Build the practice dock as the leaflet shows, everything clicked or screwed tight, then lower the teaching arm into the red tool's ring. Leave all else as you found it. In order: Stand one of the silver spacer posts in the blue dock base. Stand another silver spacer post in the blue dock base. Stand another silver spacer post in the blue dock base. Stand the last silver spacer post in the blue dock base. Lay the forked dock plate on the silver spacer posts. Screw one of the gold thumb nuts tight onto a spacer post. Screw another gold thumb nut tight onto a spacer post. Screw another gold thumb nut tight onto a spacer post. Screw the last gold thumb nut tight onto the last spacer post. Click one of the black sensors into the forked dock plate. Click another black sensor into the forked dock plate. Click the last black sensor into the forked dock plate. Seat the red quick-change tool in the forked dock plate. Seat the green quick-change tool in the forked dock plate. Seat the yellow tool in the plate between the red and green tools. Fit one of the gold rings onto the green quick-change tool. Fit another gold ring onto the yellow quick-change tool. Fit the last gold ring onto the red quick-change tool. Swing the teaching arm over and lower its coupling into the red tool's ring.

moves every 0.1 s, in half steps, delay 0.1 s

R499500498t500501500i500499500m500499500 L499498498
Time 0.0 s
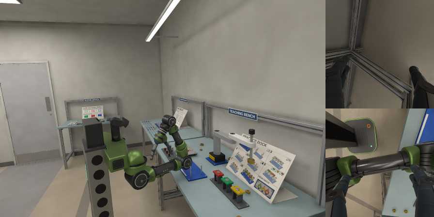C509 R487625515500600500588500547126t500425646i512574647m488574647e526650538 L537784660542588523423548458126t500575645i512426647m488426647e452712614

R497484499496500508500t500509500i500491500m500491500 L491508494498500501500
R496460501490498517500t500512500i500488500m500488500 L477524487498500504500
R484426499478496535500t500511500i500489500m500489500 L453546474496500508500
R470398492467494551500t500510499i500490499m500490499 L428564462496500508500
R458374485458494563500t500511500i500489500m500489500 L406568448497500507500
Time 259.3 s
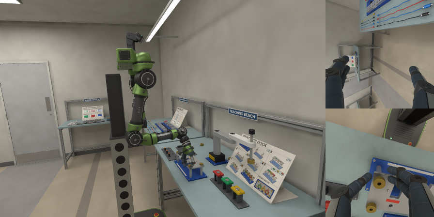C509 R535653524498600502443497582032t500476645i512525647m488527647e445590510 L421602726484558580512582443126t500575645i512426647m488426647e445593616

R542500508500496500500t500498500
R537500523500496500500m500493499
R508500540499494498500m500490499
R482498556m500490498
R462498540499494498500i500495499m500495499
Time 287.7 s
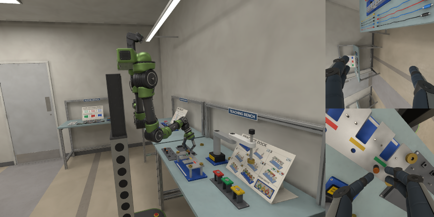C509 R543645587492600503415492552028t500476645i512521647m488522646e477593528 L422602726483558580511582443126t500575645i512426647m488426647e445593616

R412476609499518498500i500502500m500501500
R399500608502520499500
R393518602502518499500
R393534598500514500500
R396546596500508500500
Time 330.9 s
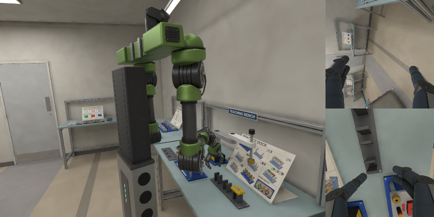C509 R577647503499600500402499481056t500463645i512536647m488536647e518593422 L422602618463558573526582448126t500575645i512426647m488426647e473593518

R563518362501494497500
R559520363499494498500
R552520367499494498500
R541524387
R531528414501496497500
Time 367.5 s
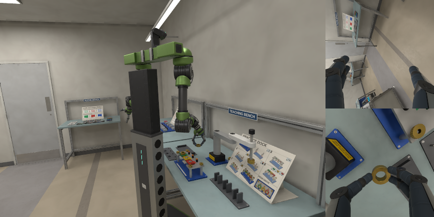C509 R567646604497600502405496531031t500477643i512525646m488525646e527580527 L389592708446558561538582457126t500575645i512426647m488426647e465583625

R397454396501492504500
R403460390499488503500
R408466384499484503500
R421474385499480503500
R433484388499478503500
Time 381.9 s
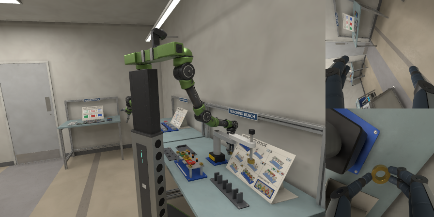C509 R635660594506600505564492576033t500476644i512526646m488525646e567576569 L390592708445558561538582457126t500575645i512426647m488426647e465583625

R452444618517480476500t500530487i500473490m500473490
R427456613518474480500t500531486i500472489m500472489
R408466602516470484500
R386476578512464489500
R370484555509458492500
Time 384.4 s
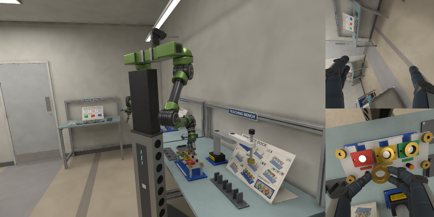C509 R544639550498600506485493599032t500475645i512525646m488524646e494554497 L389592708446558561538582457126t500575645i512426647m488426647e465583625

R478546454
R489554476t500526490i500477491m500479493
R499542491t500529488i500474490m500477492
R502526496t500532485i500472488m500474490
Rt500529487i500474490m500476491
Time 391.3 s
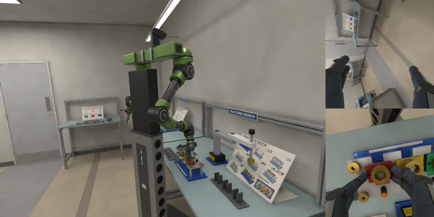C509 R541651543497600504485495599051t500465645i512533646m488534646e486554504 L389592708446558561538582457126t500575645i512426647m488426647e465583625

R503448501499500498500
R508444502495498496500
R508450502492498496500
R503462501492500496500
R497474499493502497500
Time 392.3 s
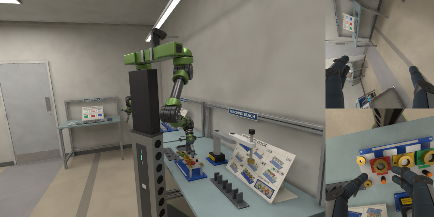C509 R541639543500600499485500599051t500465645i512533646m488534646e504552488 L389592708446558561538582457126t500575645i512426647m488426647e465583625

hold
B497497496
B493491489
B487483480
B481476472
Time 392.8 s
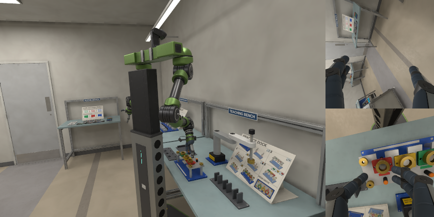C509 R540639538500600499488501599051t500465645i512533646m488534646e502552484 L393593708447558562537581455126t500575645i512426647m488426647e467583621

B475469465
B471463458
B467458451
B462454445
B458451441
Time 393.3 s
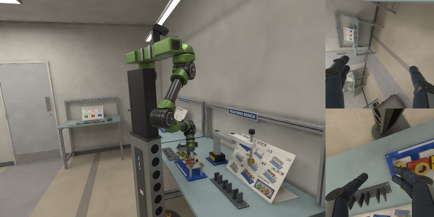C509 R535639504499600499503501600051t500465645i512533646m488534646e488552457 L416592694458558570530582450126t500575645i512426647m488426647e475583598

B455448437
B454446434
B452444432
B451443431
B451443432
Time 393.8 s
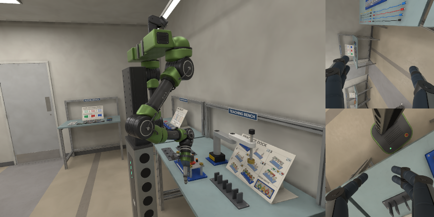C509 R518639462499600500524501597051t500465645i512533646m488534646e466552429 L442592673473558577519582445126t500575645i512426647m488426647e479583570

B453444433
B455446435
B457449438
B460453443
B464457449
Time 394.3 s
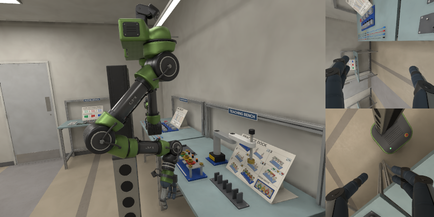C509 R488639416499600500548500588051t500465645i512533646m488534646e425552396 L466591639493558582505582443126t500575645i512426647m488426647e476583528

B469462455
B474467461
B479474468
B484480477
B490487485
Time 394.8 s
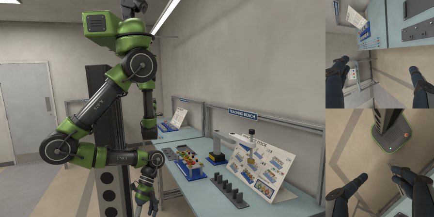C509 R467639397500600500559500581051t500465645i512533646m488534646e403552385 L475591621504557582497582443126t500575645i512426647m488426647e471583509

hold
hold
hold
hold
hold
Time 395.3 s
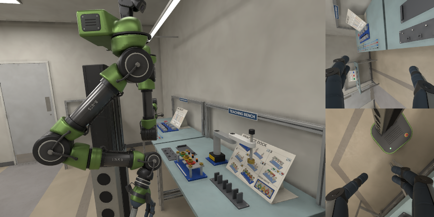C509 R466639396499600500560501580051t500465645i512533646m488534646e401552384 L477592620505558581496582442126t500575645i512426647m488426647e470583507

hold
hold
hold
hold
hold
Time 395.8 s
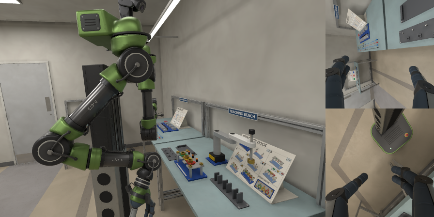C509 R466639396499600500560500580051t500465645i512533646m488534646e401552384 L476592620505558582496582442126t500575645i512426647m488426647e470583507

R545492513500484500500
R586484523501466497500
R624478536502452496500
R638476542503446493500
R641472544501444494500
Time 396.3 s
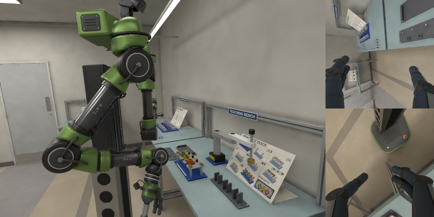C509 R482636400501600501541499591051t500465645i512533646m488534646e412561382 L476592620505558581496582442126t500575645i512426647m488426647e470583507

R641468546501444494500
R638462549499442498500
R636458550497442499500
R634454551497442502500
R634450554497442502500
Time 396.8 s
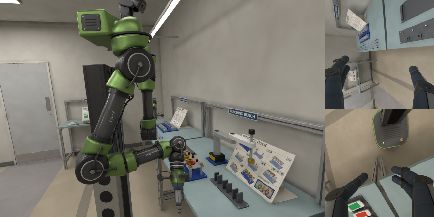C509 R509629410502600501503499600051t500465645i512533646m488534646e431575389 L477592620505558581496582442126t500575645i512426647m488426647e470583507

R631448556498442504500
R630446559499442503500
R628446560498444501500
R627446561500444500500
R625446562500444500500
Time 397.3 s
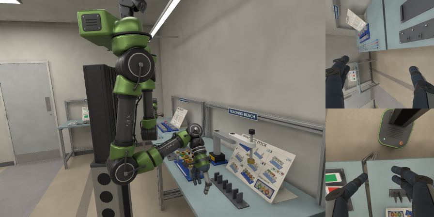C509 R536619421499600500464500593051t500465645i512533646m488534646e455583400 L477592620505558581496582442126t500575645i512426647m488426647e470583507

R623444563500446500500
R622444564502446499500
R620442568501446497500
R618442569501446497500
R617440572501448497500
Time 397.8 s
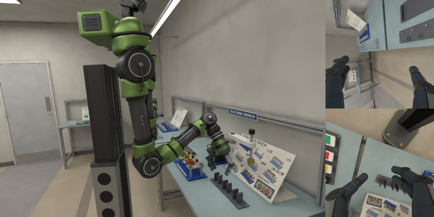C509 R561608435499600499432499573051t500465645i512533646m488534646e477583412 L477592620505558581496582442126t500575645i512426647m488426647e470583507

R616438573502448499500
R614438577502448499500
R611438577502450499500
R610438580502450499500
R607438582503452498500
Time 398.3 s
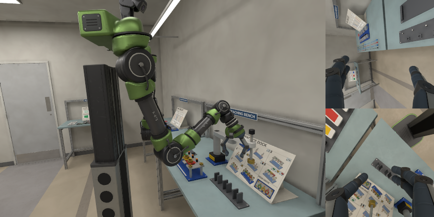C509 R584596450498600499411499545051t500465645i512533646m488534646e500577423 L477592620505558581496582442126t500575645i512426647m488426647e470583507

R606438585503452498500
R605438586502452499500
R603440587502454499500
R601440591502454499500
R599444595503456498500
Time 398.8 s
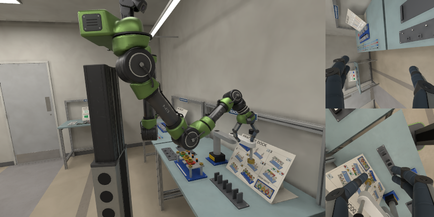C509 R606584467498600499401498513051t500465645i512533646m488534646e520564434 L477592620505558581496582442126t500575645i512426647m488426647e470583507

R598446597503458498500
R595452600503460498500
R591462600502462499500
R583478596502466499500
R562504576502474499500
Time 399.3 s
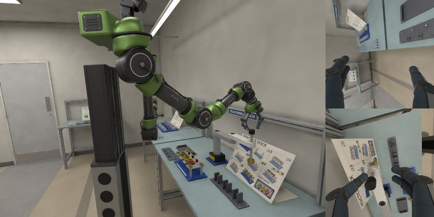C509 R626576487498600499401498485051t500465645i512533646m488534646e536543445 L477592620505558581496582442126t500575645i512426647m488426647e470583507

R539526551503484498500
R517530525503492498500
hold
hold
R496502498
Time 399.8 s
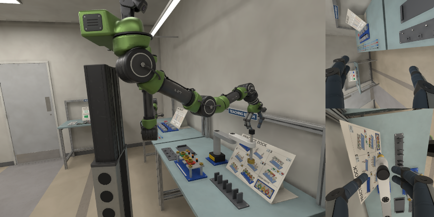C509 R631579494499600500402499478051t500465645i512533646m488534646e540536448 L477592620505558581496582442126t500575645i512426647m488426647e471583507

hold
hold
hold
hold
R494498495
hold
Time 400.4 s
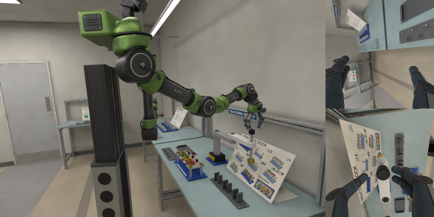C509 R631580494499600500402499478051t500465645i512533646m488534646e540536448 L477592620505558581496582442126t500575645i512426647m488426647e470583507

hold
hold
hold
R489508502499496498500
R483520507499494498500
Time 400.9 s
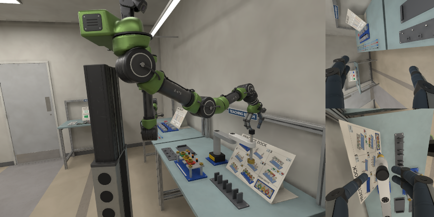C509 R631580494499600500402499478051t500465645i512533646m488534646e539537447 L477592620505558581496582442126t500575645i512426647m488426647e471583507

R481536508
R488544503
R493534500
hold
hold
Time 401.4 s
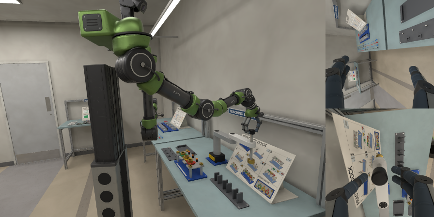C509 R629587495500600499403500476051t500465645i512533646m488534646e537540447 L477592620505558581496582442126t500575645i512426647m488426647e471583507

hold
hold
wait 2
Rt500504500i500496500m500496500
Rt500512500i500488500m500488500
Rt500512500
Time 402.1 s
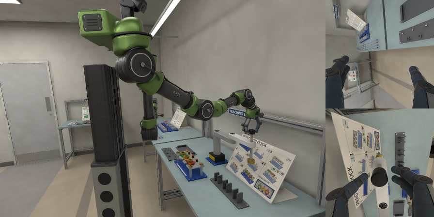C509 R628587495500600499403500476043t500469646i512530646m488530646e537540447 L477592620505558581496582442126t500575645i512426647m488426647e471583507

Rt500512500i500488500m500488500
Rt500502500i500500501m500499500
Rt500507497i500497499m500497499
Rt500519491i500488495m500487495
Rt500530484i500478490m500477490
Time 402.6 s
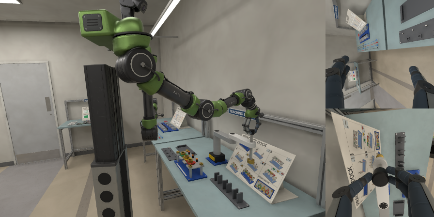C509 R629587495500600499403500476026t500478645i512521646m488522646e537540447 L477592620505558581496582442126t500575645i512426647m488426647e471583507

R498498497t500529484i500478490m500476490
Rt500530485i500476490m500474490
hold
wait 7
R496496498501500497500
R491496497501508497500
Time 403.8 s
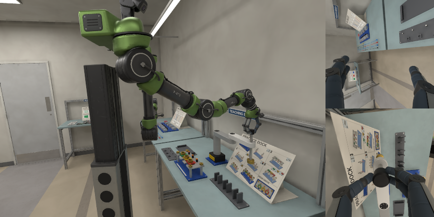C509 R629587495499600499403499476024t500480643i512520645m488522646e537540447 L477592620505558581496582442126t500575645i512426647m488426647e471583507

R482498495501518497500
R469498494502528499500
R458498492502534499500
R449498493500538500500
R443498495500540500500
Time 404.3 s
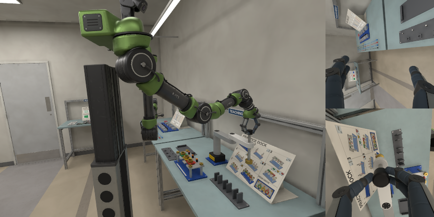C509 R623587494500600500400500493023t500480644i512520645m488522646e533545448 L477592620505558581496582442126t500575645i512426647m488426647e471583507

R438498499500542500500
R434498499499542498500
R427498504499544498500
R421498505500544500500
R416498509500546500500
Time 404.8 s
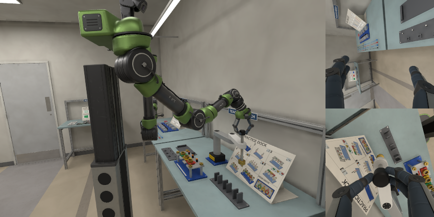C509 R611587494500600500402500520023t500480644i512520645m488521646e525552449 L477592620505558581496582442126t500575645i512426647m488426647e471583507

R414498513500546500500
R414498516500544500500
R415498517500540500500
R418498518500536500500
R421498520499534498500
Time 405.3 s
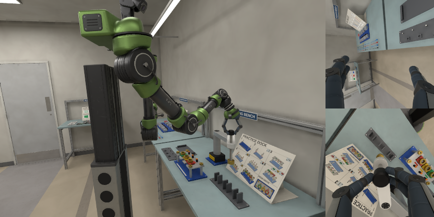C509 R595587498500600500412500547023t500480644i512520645m488521646e517557451 L477592620505558581496582442126t500575645i512426647m488426647e470583507

R427498521499530498500t500527488i500478492m500476490
R433498522500528500500i500478491m500475489
R440498522498524501500t500529486i500477491m500474489
R449498521498522501500
R464498515
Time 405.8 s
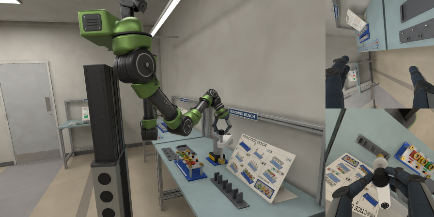C509 R582587502500600500422500563023t500480644i512519645m488521645e512559454 L477592620505558581496582442126t500575645i512426647m488426647e470583507

R481498508500508500500
hold
R497498499
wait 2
R496498501t500516494i500488496m500487495
R496498501500494500500t500501500i500499500m500499500
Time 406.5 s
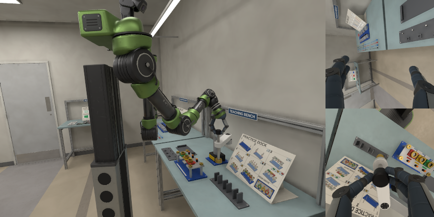C509 R580587503500600500425500566023t500480644i512520645m488521645e511559454 L477592620505558581496582442126t500575645i512426647m488426647e470583507

R496498501500468500500t500499500i500501500m500501500
R497498499500436500500t500498500i500503500m500503500
R497498499500412500500t500498500i500504500m500504500
R496498498500402500500t500494500i500508500m500507500
R498498497502398499500t500492501m500506501
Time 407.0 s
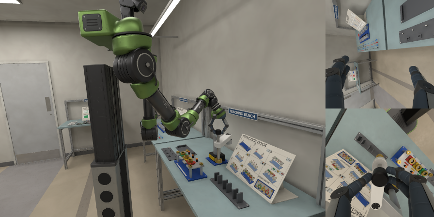C509 R580587504499600499407500538032t500475645i512523646m488525646e508563451 L477592620505558581496582442126t500575645i512426647m488426647e470583507

R497498495502398499500t500493501i500506501m500505501
R498500497502398499500t500497501
R498498497502404499500t500499500
R499498498502430499500
R499498498502460499500i500501500
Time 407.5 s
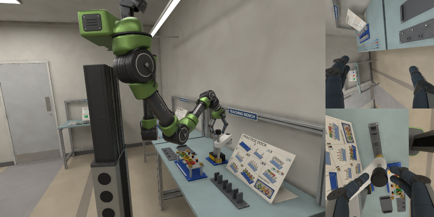C509 R579587504500600499405500470045t500468646i512530647m488530647e506568444 L477592620505558581496582442126t500575645i512426647m488426647e470583507

hold
R498498497
hold
hold
Rt500508500i500492500m500492500
Rt500512500i500488500m500488500
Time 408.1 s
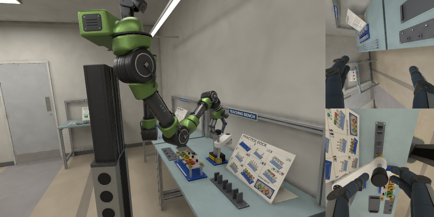C509 R580587504500600500409500459045t500468645i512531647m488530647e506568443 L477592620505558581496582442126t500575645i512426647m488426647e470583507

Rt500512500i500488500m500488500
Rt500503499i500498499m500498499
Rt500512495i500493497m500492497
Rt500524488i500484493m500482492
Rt500531484i500478491m500476490
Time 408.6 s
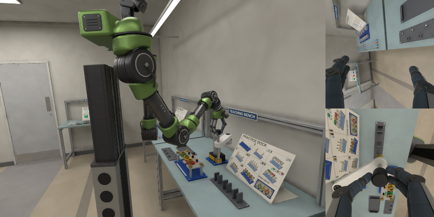C509 R580587504500600500409500459026t500478645i512520645m488521646e506568443 L477592620505558581496582442126t500575645i512426647m488426647e470583507

Rm500476490
Rt500530485i500477491m500474489
hold
hold
Ri500478491
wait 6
R491496501500504500500
R478496510500514500500
R464496518500524500500
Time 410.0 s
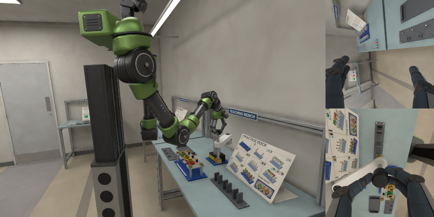C509 R579588504500600499408499461023t500479644i512519645m488520646e506568443 L477592620505558581496582442126t500575645i512426647m488426647e470583507

R450496527501534497500
R443496534501538497500
R437496539501540497500
R433496544500540500500
R431496547500540500500
